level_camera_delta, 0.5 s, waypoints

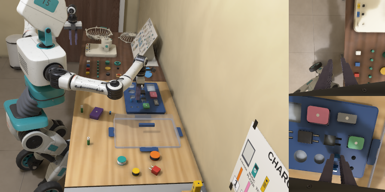R 58 1027 1556, 0 100 0, 13 0 -99, 17. L -449 929 2081, 0 100 1, 96 0 28, 26. Base. Camera 1091, 5 55 84, 100 -10 0

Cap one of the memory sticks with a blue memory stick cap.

R499515500500499500491 L500500500 B500500500
